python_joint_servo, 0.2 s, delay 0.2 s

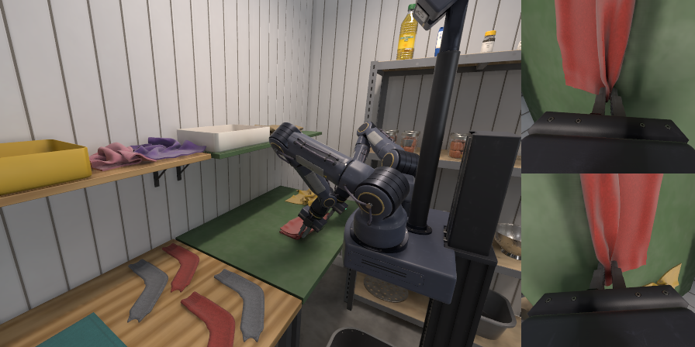R joints 49 59 28 136 -152 52 24, 365 -250 33, 44 -4 -90, 89 -8 44, 12. L joints -13 74 22 119 -124 55 44, 383 -19 33, 44 -4 -90, -89 7 -44, 9. Torso joints 589. Base. Camera -39 904 585, 56 -79 -27, -82 -58 1
right.servo_j([0.852, 1.028, 0.484, 2.378, -2.662, 0.912, 0.422])
right.gripper.move(0.012)
left.servo_j([-0.219, 1.290, 0.385, 2.073, -2.158, 0.963, 0.768])
left.gripper.move(0.009)
torso.move(0.589)
base.move(0.000, 0.000, 0.000)

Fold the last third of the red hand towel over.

right.servo_j([0.855, 1.033, 0.480, 2.379, -2.667, 0.915, 0.423])
right.gripper.move(0.008)
left.servo_j([-0.217, 1.297, 0.384, 2.075, -2.162, 0.963, 0.773])
left.gripper.move(0.008)
